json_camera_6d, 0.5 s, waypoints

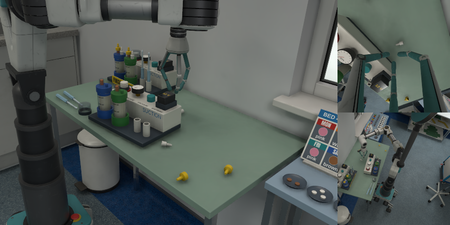R 26 -91 1277, -4 90 43, 93 19 -31, 27, tips 0 -21 200, 17 10 200, -17 10 200. Base. Camera 1394, 3 -90 -44
{"arm": {"position": [0.026, -0.091, 1.277], "rotation": [0.362, -0.387, 0.848, 0.931, 0.189, -0.312], "gripper": 0.027, "thumb": [0.000, -0.021, 0.200], "index": [0.017, 0.010, 0.200], "middle": [-0.017, 0.010, 0.200]}, "base": [0.000, 0.000, 0.000]}

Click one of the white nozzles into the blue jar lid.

{"arm": {"position": [0.054, -0.032, 1.325], "rotation": [0.433, -0.382, 0.816, 0.901, 0.211, -0.379], "gripper": 0.027, "thumb": [0.000, -0.021, 0.200], "index": [0.017, 0.010, 0.200], "middle": [-0.017, 0.010, 0.200]}, "base": [0.000, 0.000, 0.000]}
